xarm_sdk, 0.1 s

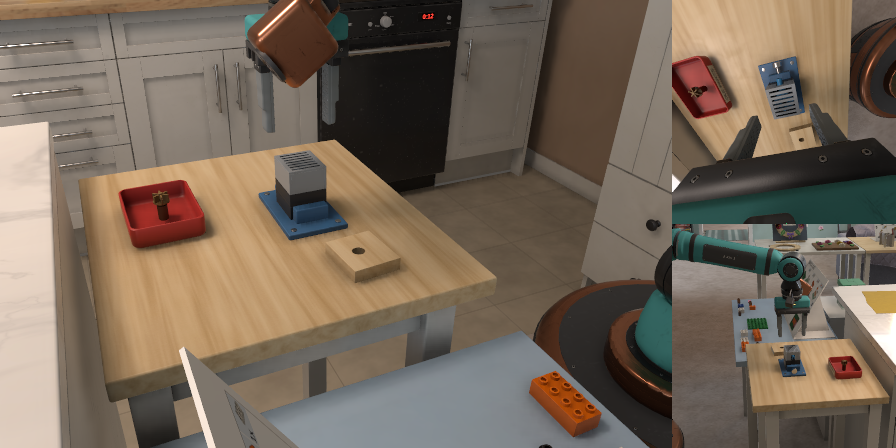R 725 -140 134, 0 0 -100, -100 -6 0, 68. Camera 927 533 378, -31 -82 -49, -94 35 1
arm.set_servo_cartesian([724.9, -139.9, 133.7, -180.0, 0.0, -86.7])
arm.set_gripper_position(527)

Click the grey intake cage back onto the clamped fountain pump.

arm.set_servo_cartesian([725.9, -140.4, 145.5, -180.1, 0.0, -86.7])
